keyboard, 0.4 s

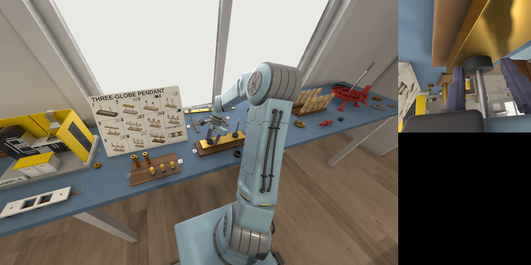R 47 513 493, -36 85 -40, 75 0 -67, 43. Base. Camera 1429, 0 69 72, 100 0 0

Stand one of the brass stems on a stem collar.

> a3 w3
